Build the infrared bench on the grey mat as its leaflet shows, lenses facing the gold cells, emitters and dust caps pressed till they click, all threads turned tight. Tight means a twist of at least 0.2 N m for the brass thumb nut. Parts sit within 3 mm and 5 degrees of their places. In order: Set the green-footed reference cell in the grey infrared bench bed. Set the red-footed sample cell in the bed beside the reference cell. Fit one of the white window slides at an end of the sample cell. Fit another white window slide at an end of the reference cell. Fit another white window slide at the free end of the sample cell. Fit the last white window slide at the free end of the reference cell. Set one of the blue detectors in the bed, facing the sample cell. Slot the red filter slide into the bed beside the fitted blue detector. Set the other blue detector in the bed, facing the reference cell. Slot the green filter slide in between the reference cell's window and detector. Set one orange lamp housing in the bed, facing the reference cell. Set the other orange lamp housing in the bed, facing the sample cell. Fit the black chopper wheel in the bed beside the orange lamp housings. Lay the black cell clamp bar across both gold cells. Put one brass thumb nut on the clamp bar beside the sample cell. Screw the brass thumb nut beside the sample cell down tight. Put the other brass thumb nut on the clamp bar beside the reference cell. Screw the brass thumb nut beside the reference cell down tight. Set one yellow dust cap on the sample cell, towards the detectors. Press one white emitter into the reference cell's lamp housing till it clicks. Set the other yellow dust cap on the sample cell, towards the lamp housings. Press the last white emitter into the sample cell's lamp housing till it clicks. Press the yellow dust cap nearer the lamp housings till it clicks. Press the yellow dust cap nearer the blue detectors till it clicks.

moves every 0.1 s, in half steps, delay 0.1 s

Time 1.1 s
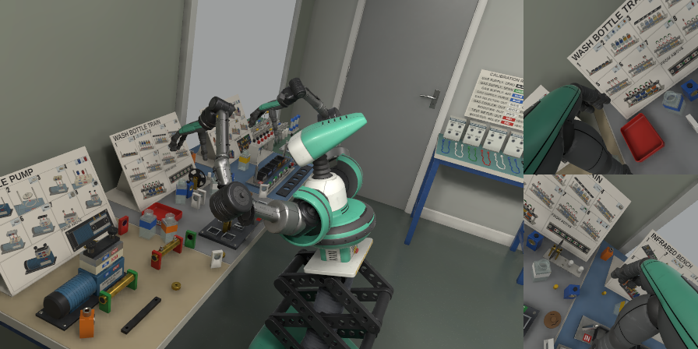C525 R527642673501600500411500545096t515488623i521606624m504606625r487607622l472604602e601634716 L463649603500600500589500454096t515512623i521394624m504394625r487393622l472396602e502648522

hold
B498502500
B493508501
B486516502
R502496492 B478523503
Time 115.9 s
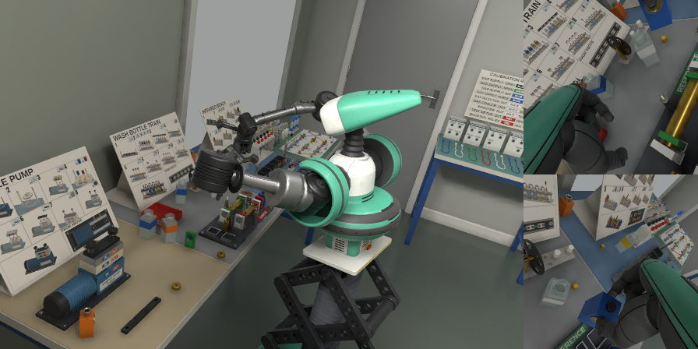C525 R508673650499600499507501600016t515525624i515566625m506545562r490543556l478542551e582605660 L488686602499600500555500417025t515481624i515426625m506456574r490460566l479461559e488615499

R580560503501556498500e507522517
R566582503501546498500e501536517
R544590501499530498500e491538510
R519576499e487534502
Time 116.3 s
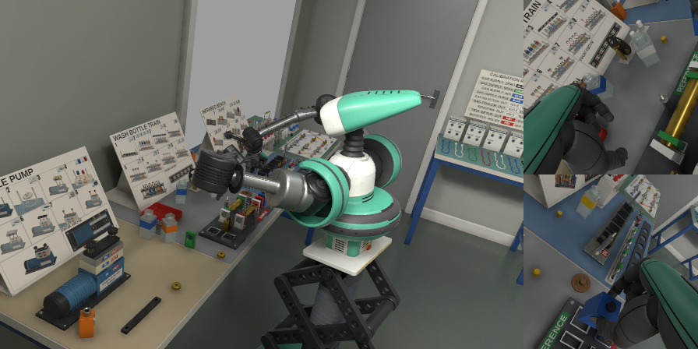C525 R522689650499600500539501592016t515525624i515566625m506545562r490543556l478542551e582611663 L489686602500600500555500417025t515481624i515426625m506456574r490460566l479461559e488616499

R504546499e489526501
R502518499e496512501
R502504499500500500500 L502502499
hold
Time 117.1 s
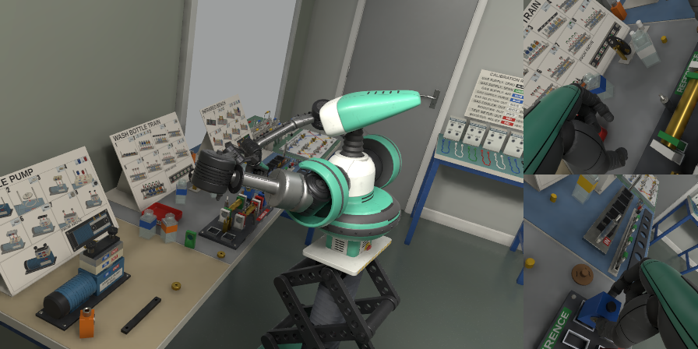C525 R523696650501600499541500591016t515525624i515566625m506545562r490543556l478542551e581615663 L489686602499600500555500417025t515481624i515426625m506456574r490460566l479461559e488615499

R500510500
R500508500502500501500
R502508501
R502510501
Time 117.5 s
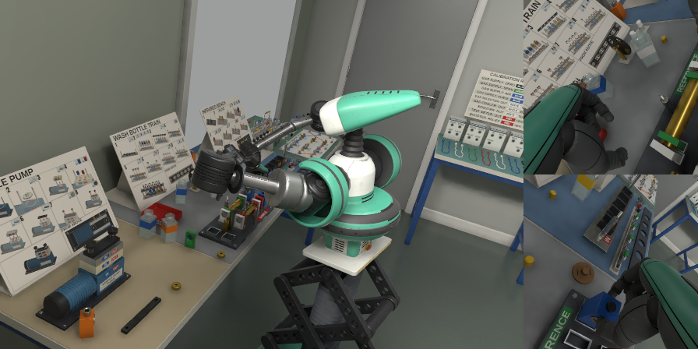C525 R523698650501600500541500591016t515525624i515566625m506545562r490543556l478542551e580616663 L488686602499600500555500417025t515481624i515426625m506456574r490460566l479461559e488615499

R500510500
R500510500
R500508500
R500510500
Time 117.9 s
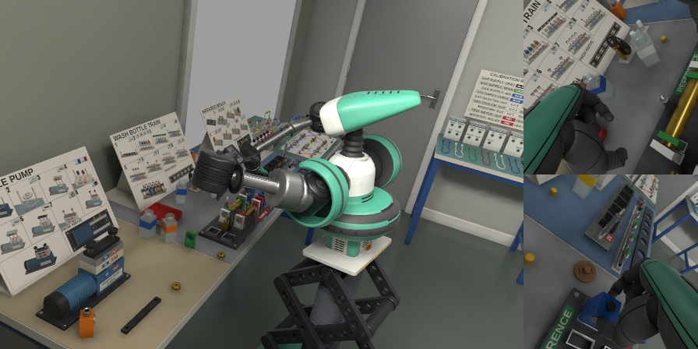C525 R522701650500600500541500591016t515525624i515566625m506545562r490543556l478542551e580618663 L488686602499600500555500417025t515481624i515426625m506456574r490460566l479461559e488615499

R501510498
R502508499
R500498500
R500498500
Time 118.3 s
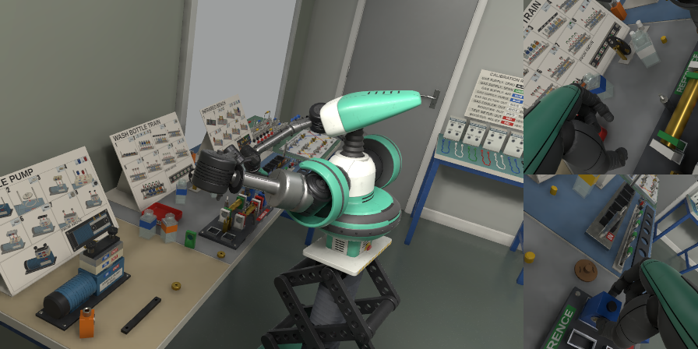C525 R522701650500600500541500591015t515525624i515567625m506545562r490543556l478542551e579618663 L489686602499600500555500417025t515481624i515426625m506456574r490460566l479461559e488615499

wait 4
Rt501515496i502486496
Rt500504499i500496499
Rt500499500i500501500
Rt500498500i500501500
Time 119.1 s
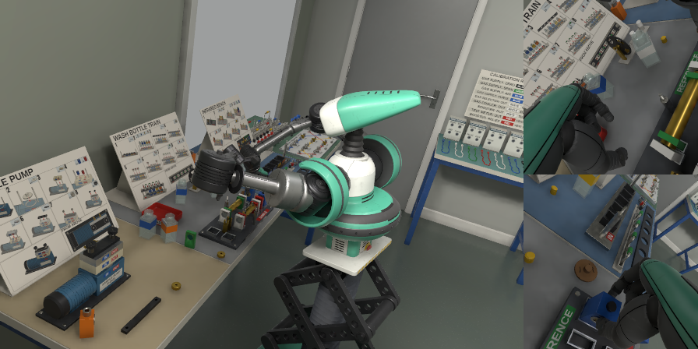C525 R522701650500600500541500591018t515524624i515569625m506545562r490543556l478542551e579618663 L488686602499600500555500417025t515481624i515426625m506456574r490460566l479461559e488615499

Rt500498500i500501500
Rt500498500i500502500
Rt500498500i500502500
hold
Rt500498500i500502500m500499505r500500503l500498504
Rm500498507r500499504l500499503
R500494500t500499501i500502501m500499508r500498507l501498506
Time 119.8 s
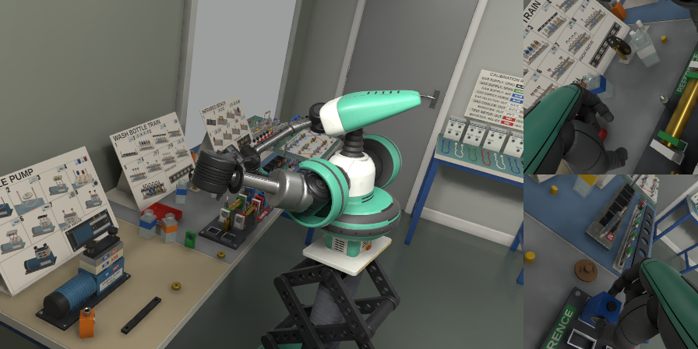C525 R522701650500600500541500591022t515521624i515572625m506544565r490542558l478540553e579618663 L489686602499600500555500417025t515481624i515426625m506456574r490460566l479461559e488615499

R500472500m500500506r500499504l501499504
R503444503500498500500i500501500m500500505r500501503l501499504
R507420519500490500500m500500502r500500502
R511410541500478500500m500500502r500500502
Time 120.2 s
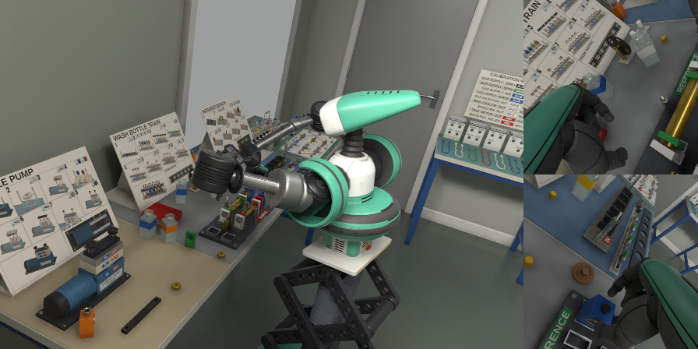C525 R523693651500600500540500592023t514520625i515574625m506543573r490542563l479539558e583613664 L488686602500600500555500417025t515481624i515426625m506456574r490460566l479461559e488615499

R519422568500464500500l500500501e580454533
R525442591500452500500r500499501e599464538
R528464600500446500500e609486541
R529480599500448500500r500499501e606502536
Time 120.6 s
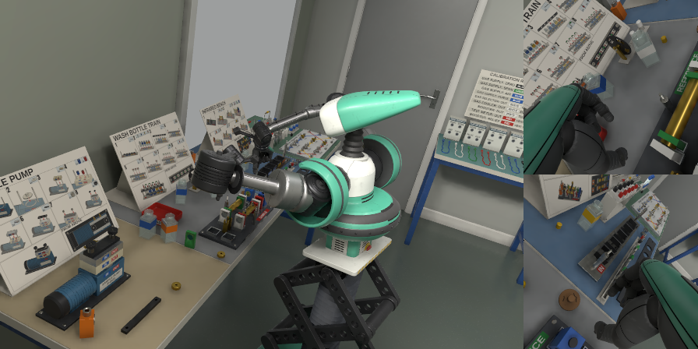C525 R527679666500600500512500599024t515520625i515574625m507543574r490541565l478539559e603606672 L488686602500600500555500417025t515481624i515426625m506456574r490460566l479461559e488616499

R524496578501458498500
R515504553502470499500
R507506525502486501500
hold
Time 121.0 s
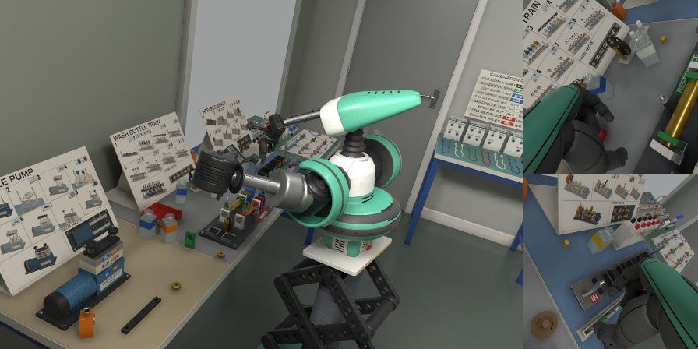C525 R531678681501600500485500599024t515520625i515574625m506543574r490540566l478539560e616609676 L489686602499600500555500417025t515481624i515426625m506456574r490460566l479461559e488616499

R500500500500500500500
hold
hold
B500500501
B502498509
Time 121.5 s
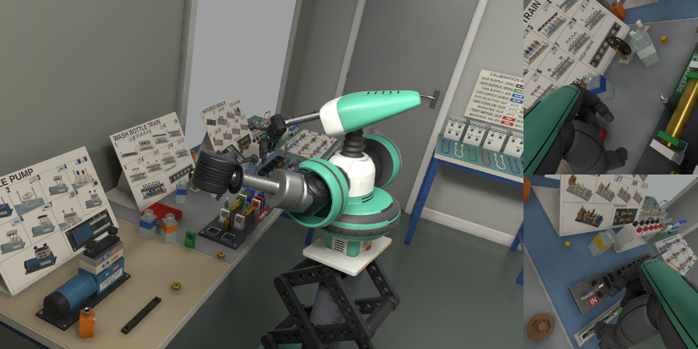C525 R531678681500600500484500599024t515520625i515574625m506543574r490540566l478539560e616609676 L489686602499600500555500417025t515481624i515426625m506456574r490460566l479461559e488616499

B504495522
B507491537
B510488549
B513486560
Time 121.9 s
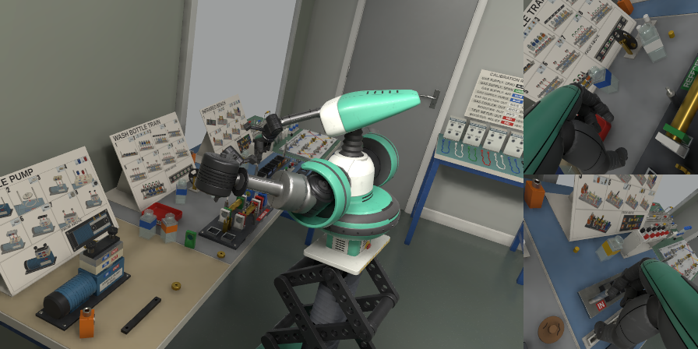C525 R519678678500600500475500597024t515520625i515574625m506543574r490540566l478539560e604609681 L485686595499600500563500423025t515481624i515426625m506456574r490460566l479461559e494616493

B514485568
R498500499 B515484573
B515484575
B515484573
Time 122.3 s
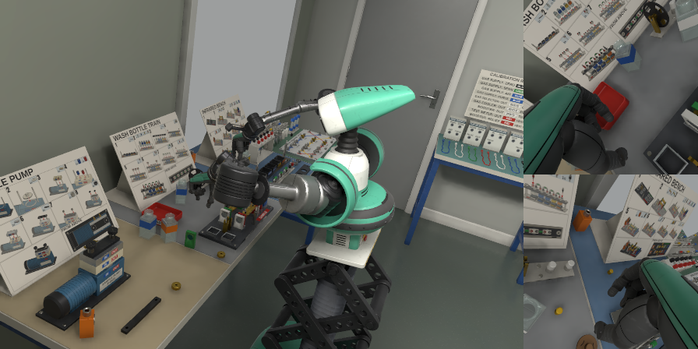C525 R497678669500600500458500591024t515520625i515574625m506543574r490540566l478539560e577609688 L479686581499600500576500435025t515481624i515426625m506456574r490460566l479461559e508616481

B514485568
B513486560
B510489550
B507492537
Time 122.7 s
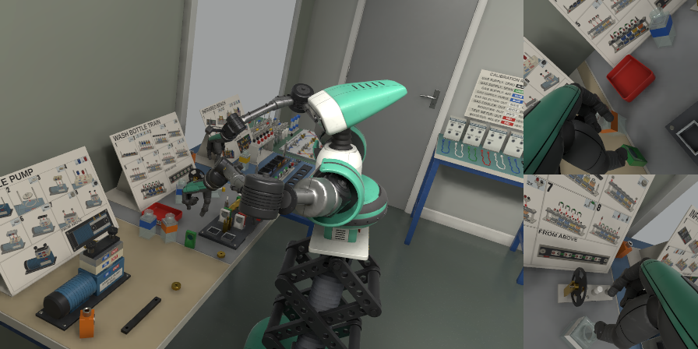C525 R477678656500600500441500581024t515520625i515574625m506543574r490540566l478539560e552609690 L475686566500600500587500451025t515481624i515426625m506456574r490460566l479461559e523616474

B504495522
hold
hold
hold
